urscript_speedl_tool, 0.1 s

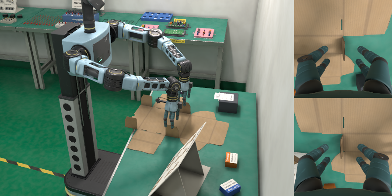R 107 1092 1516, -2 100 -5, 36 6 93, 69, tips 19 -42 131, 19 43 131, -19 43 131, -19 -42 131. L 191 1092 1736, 2 100 5, 36 -5 93, 69, tips 19 42 131, 19 -43 132, -19 -43 131, -19 42 131. Base. Camera 1193, -1 53 85, 100 2 0

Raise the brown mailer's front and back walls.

speedl(in_tool([0.183, -0.003, -0.034, 0.03, -0.27, 0.01]), a=5) # right
rq_move(150) # right
set_thumb([0.000, 0.000, 0.000]) # right
set_index([0.000, 0.000, 0.000]) # right
set_middle([0.000, 0.000, 0.000]) # right
set_ring([0.000, 0.000, 0.000]) # right
speedl(in_tool([0.121, -0.072, -0.073, 0.08, 0.05, 0.00]), a=5) # left
rq_move(148) # left
set_thumb([0.000, 0.000, 0.000]) # left
set_index([0.000, 0.000, 0.000]) # left
set_middle([0.000, 0.000, 0.000]) # left
set_ring([0.000, 0.000, 0.000]) # left
set_base([0.000, 0.000, 0.00])
